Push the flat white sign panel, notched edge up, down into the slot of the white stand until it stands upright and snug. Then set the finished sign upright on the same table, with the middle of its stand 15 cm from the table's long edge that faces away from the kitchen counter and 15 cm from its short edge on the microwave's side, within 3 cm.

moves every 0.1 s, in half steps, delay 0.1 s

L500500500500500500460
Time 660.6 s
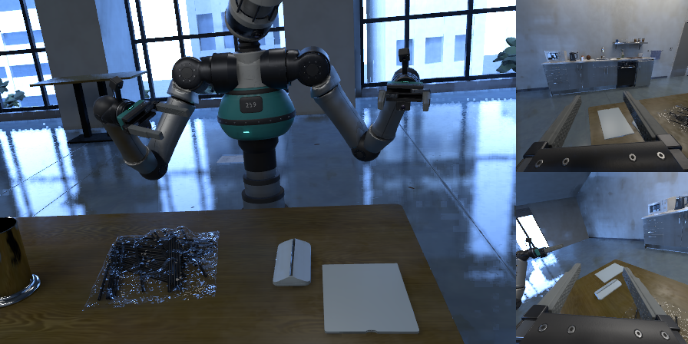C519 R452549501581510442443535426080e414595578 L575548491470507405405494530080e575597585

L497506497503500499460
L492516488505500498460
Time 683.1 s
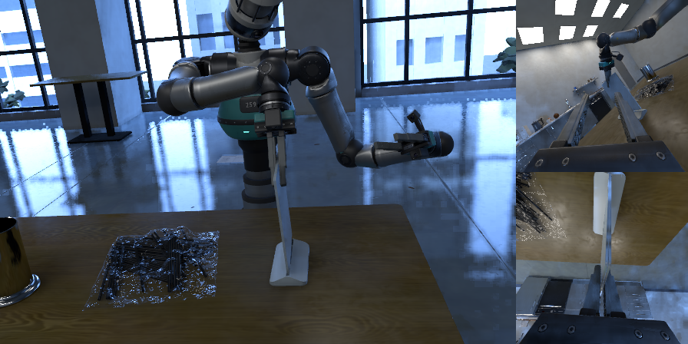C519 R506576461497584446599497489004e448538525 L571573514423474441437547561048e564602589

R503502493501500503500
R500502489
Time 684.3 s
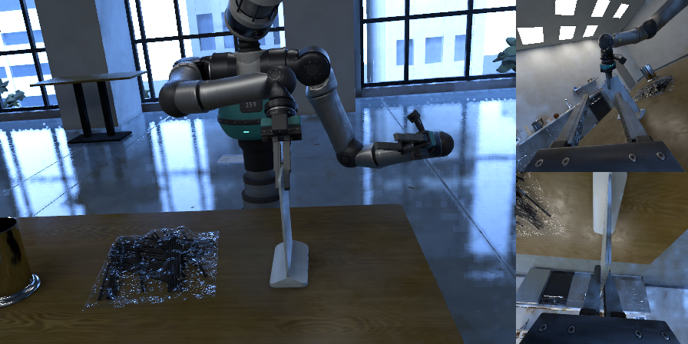C519 R508578461494579439599499489004e450539525 L571573514423474441437547561048e564602589

R502500501
R502508501
R500516500
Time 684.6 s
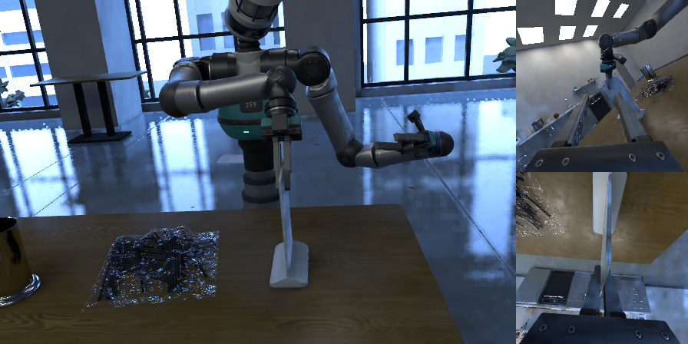C519 R508578461494579439599499489004e450539525 L571573514423474441437547561048e564602589

R500516500
R500516500
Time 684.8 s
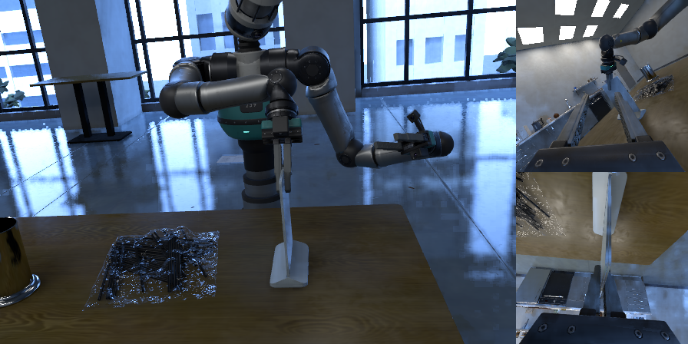C519 R508579462494579439599500489004e450540525 L571573514423474441437547561048e564602589

R498518499
R498520499
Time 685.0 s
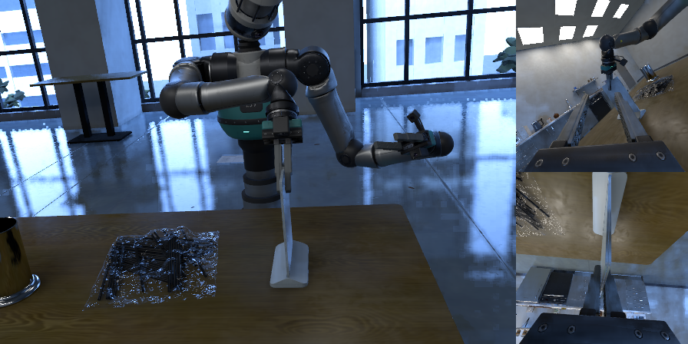C519 R508579462494579439599500489004e450540525 L571573515423474441437547561048e564602589

R498522499
R498524499
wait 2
R499504497502500501500
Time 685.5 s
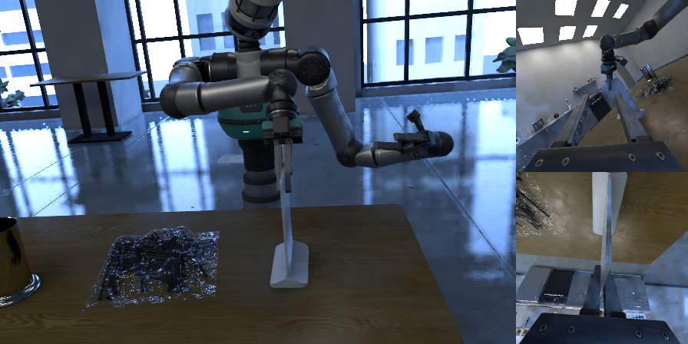C519 R508579462494578438599500489004e450540525 L571573515423474441437547561048e564602589

R498504499503500499500
R496490498
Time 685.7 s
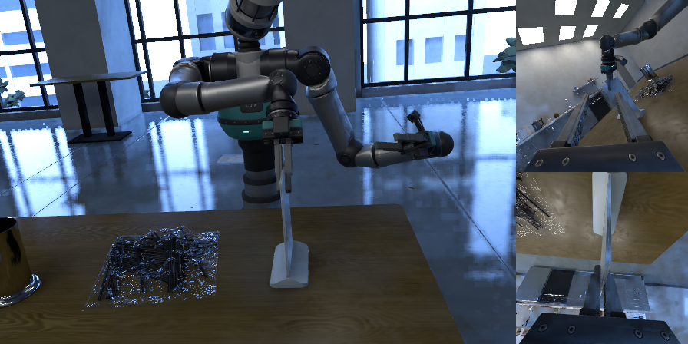C519 R508579462494578438599500490004e450540525 L571573514423474441437547561048e564602589

R497474501
R501466498
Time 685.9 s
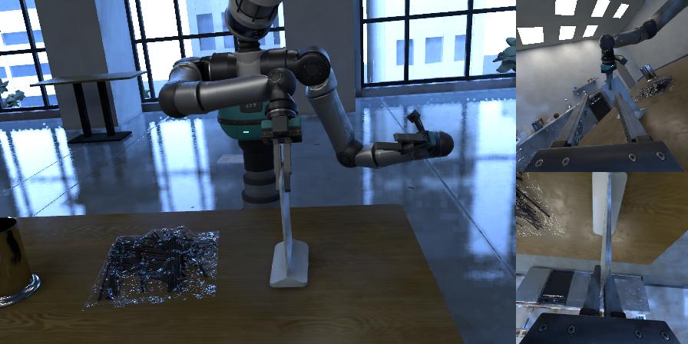C519 R508578462494579439599499490004e449539525 L571573514423474441437547561048e564602589

R502474501
R500486500
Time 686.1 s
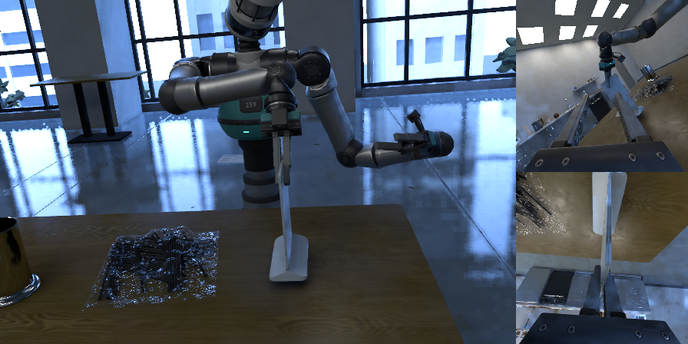C519 R508575462494579439599499489004e450537525 L571573514423474441437547561048e564602589

hold
hold
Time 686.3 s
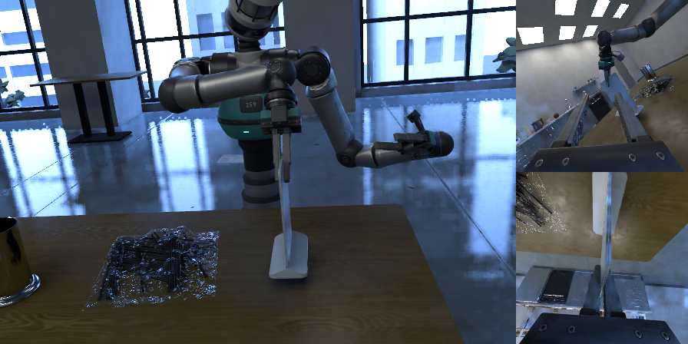C519 R508574461494579439599499490004e450536525 L571573514423474441437547561048e564602589

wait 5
R508496508500496500500
R519496517500492500500
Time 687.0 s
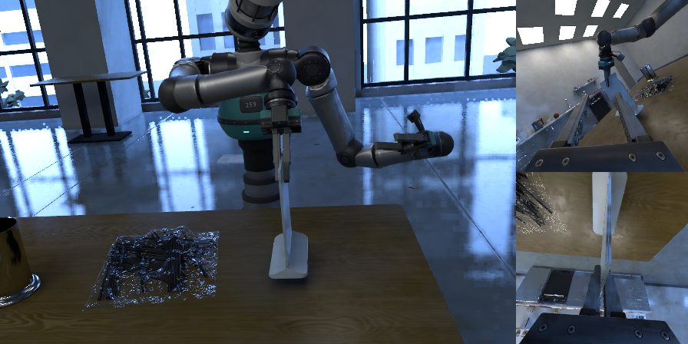C519 R508574461494579439599499489004e450536525 L571573514423474441437547561048e564602589

R532496532500486500500
R544498544500478500500
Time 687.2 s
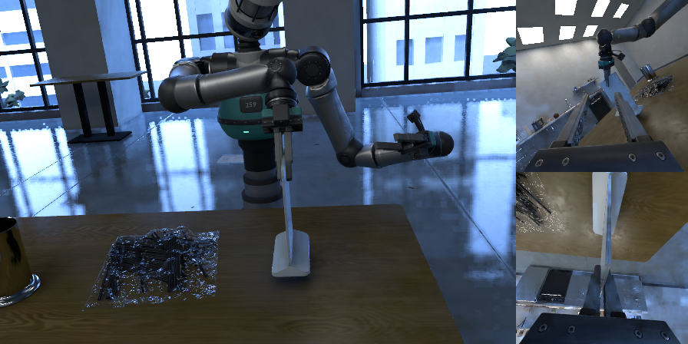C519 R510573463496579439600499492004e450536525 L571573514423474441437547561048e564602589

R557498554500472500500
R565496561500468500500e511506500
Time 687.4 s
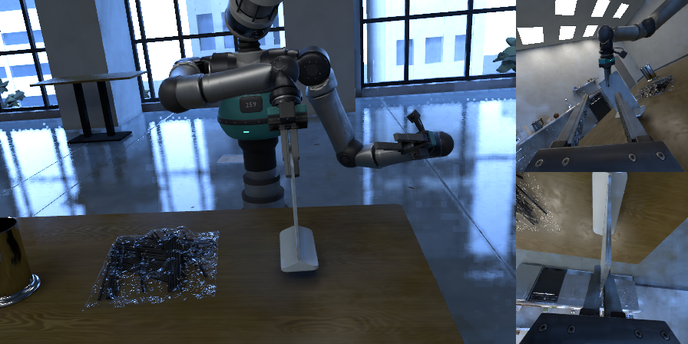C519 R514573468501579439600499501004e450536525 L571573514423474441437547561048e564602589

R569496568500466500500e513508501
R567496567500466500500e517504501
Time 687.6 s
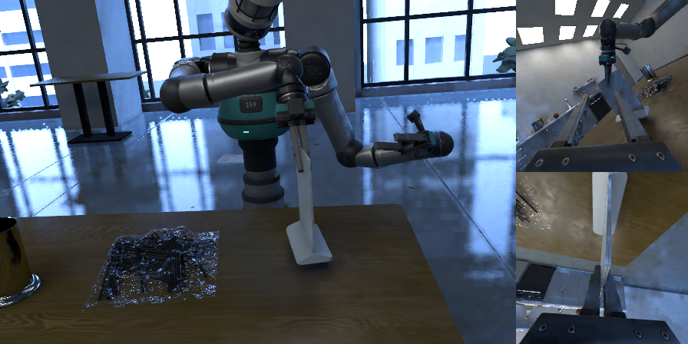C519 R520573473506579439600500510004e451537525 L571573514423474441437547561048e564602589

R569496566498466499500e523502502
R568496565497466501500
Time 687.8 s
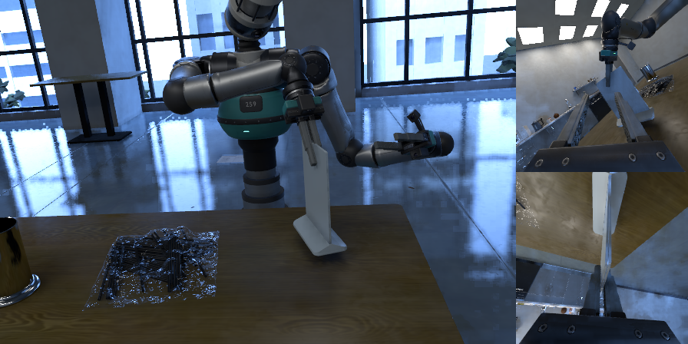C519 R529573482516579441597500526004e453537525 L571573514423474441437547561048e564602589

R562498562499470502500
R556504557500474500500
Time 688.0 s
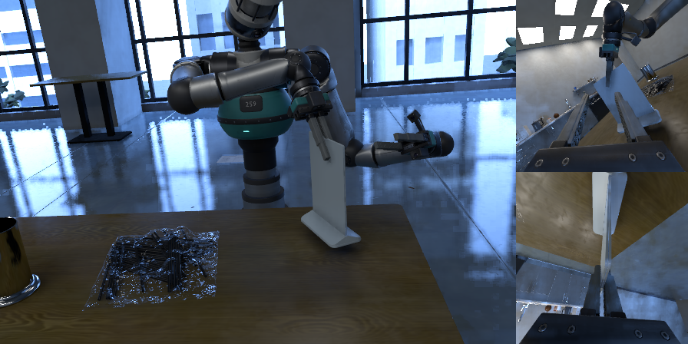C519 R537572489524578442592500538004e456537525 L571573514423474441437547561048e564602589

R547512547501478498500
R533520534500486500500
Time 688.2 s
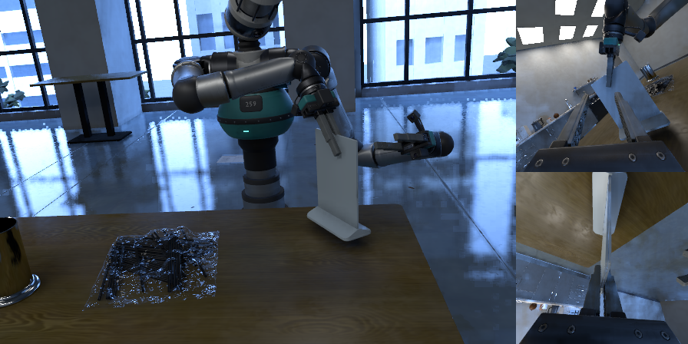C519 R543573496529578445588500547004e459537525 L571573514423474441437547561048e564602589

R521524522
R510522513500498500500
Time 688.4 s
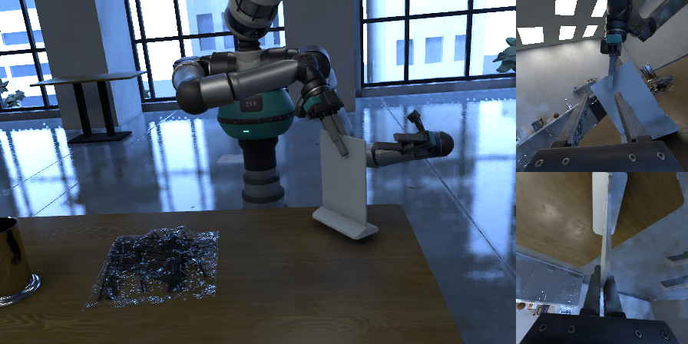C519 R547575500533578447585500552004e461538526 L571573514423474441437547561048e564602589

R504518506
R502512501
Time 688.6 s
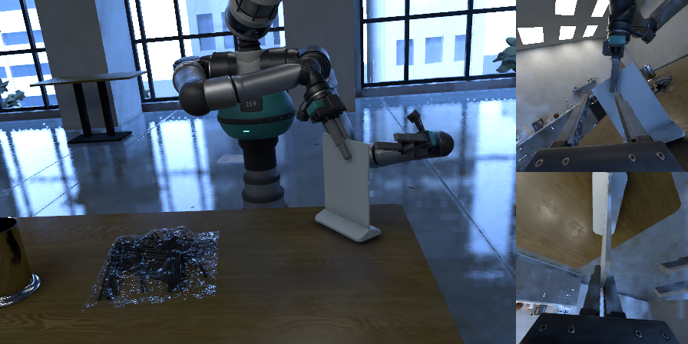C519 R548577501533578447585500553004e461540526 L571573514423474441437547561048e564602589

R500506500
hold
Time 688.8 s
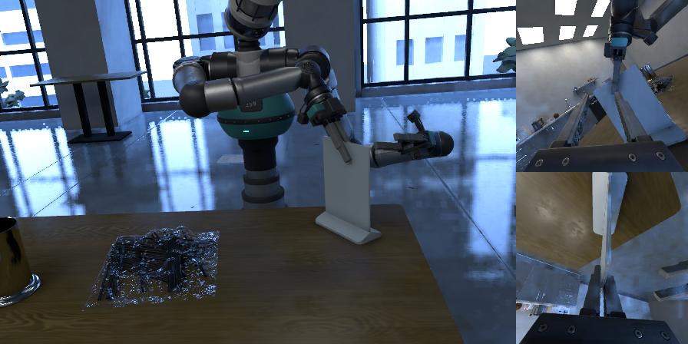C519 R548579501533578447585500553004e462540526 L571573514423474441437547561048e564602589

hold
R500502500
